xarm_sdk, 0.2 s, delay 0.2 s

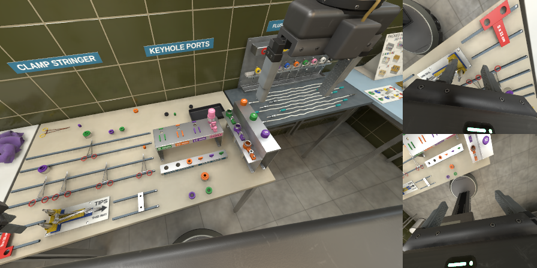R 327 -205 523, 0 0 -100, 0 -100 0, 110. L 292 576 112, 0 0 -100, 60 80 0, 55. Base. Camera 124 -10 694, 61 -9 -79, -14 -99 0
right.set_servo_cartesian([327.2, -204.8, 522.9, -179.9, -0.1, 0.0])
right.set_gripper_position(850)
left.set_servo_cartesian([291.7, 576.3, 112.4, -179.9, 0.1, 143.2])
left.set_gripper_position(424)
base.move(0.0, 0.0, 0.0)

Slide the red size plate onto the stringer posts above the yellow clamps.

right.set_servo_cartesian([327.2, -205.1, 522.9, -179.9, -0.1, 0.0])
left.set_servo_cartesian([275.7, 645.1, 104.5, -180.2, 0.0, 173.0])
left.set_gripper_position(447)
base.move(-0.2, 0.0, 0.0)
